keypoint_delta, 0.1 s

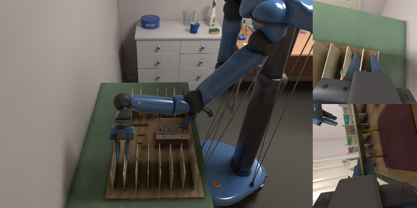R 140 871 915, -52 26 -81, -1 95 31, 6. L -136 783 646, 0 77 -64, -100 -1 -1, 26. Base. Camera 973, 0 62 79, 100 0 0

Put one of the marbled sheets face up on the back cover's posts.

R498499500501507502501495498 L500500500 B500500500
